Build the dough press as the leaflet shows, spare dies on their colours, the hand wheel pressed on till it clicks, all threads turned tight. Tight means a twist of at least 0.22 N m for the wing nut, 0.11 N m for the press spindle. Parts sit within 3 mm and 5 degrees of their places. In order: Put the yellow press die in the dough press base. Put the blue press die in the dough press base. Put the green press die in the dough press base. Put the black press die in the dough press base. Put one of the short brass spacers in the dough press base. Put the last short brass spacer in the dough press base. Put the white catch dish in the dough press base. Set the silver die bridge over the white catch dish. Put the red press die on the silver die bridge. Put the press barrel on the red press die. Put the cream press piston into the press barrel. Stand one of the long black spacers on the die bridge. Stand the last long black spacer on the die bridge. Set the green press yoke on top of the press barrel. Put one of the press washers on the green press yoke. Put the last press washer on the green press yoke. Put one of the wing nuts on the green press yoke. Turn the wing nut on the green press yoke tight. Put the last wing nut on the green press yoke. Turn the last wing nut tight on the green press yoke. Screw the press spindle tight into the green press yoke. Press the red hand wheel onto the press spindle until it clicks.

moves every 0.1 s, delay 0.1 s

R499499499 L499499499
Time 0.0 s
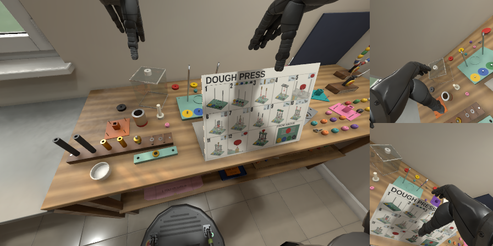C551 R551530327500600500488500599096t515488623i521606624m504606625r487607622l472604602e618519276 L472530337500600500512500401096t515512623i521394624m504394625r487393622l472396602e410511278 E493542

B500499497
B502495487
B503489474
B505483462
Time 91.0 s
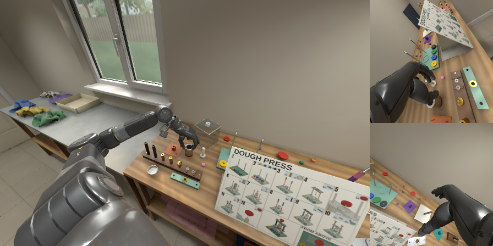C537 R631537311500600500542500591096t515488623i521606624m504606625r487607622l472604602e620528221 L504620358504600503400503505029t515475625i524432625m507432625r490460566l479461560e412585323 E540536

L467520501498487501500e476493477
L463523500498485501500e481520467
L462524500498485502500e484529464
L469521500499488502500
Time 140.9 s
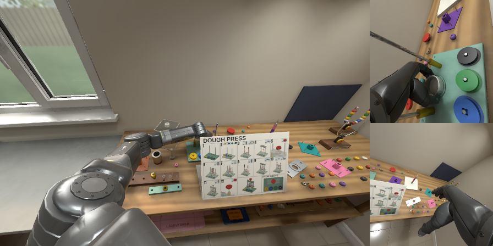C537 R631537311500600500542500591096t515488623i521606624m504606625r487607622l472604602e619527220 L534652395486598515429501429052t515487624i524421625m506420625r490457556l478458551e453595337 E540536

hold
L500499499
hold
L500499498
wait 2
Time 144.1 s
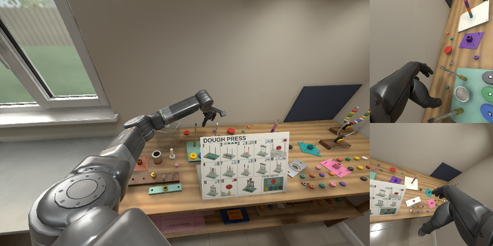C537 R631537311500600500542500591096t515488623i521606624m504606625r487607622l472604602e619527220 L537610400487598513437501422071t515496624i524410626m506410625r490460566l478461560e457579343 E540536

L520489492498479497500
L519489491498479497500
L519489491498480497500
L518488491498480497500
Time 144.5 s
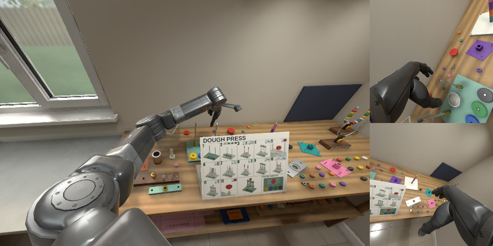C537 R631537311500600500542500591096t515488623i521606624m504606625r487607622l472604602e619527220 L545606397489599505462501408071t515496624i524410626m506410625r490460566l478461560e468578344 E540536

L519488491498480497500
L518489491498480497500
L518489491497481497500
L515490492498483498500
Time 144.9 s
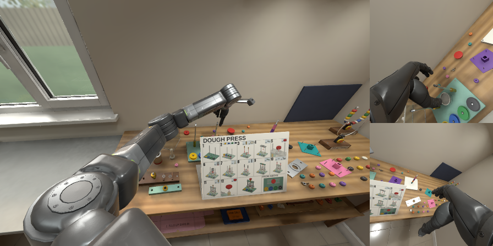C537 R631537311500600500542500591096t515488623i521606624m504606625r487607622l472604602e619527220 L553602394493600499489499401071t515496624i523410626m506410625r490460566l478461560e480576342 E540536

L511492493499487499500
L507495496499492499500
L502497498
L499498499500499500500
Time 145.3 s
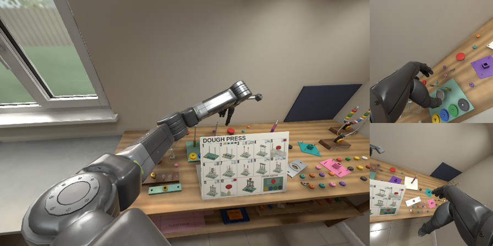C537 R631537311500600500542500591096t515488623i521606624m504606625r487607622l472604602e619527220 L557600392495600496505496400071t515496624i524410626m506410625r490460566l478461560e489573340 E540536

hold
hold
B501499500
B504496500
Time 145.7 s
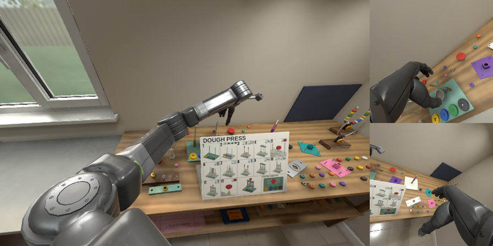C537 R631537311500600500542500591096t515488623i521606624m504606625r487607622l472604602e619527220 L557600391495600496506496400071t515496624i523410626m506410625r490460566l478461560e490573340 E540536

B511489500
B520480500
B529471500
L506500499 B536464499
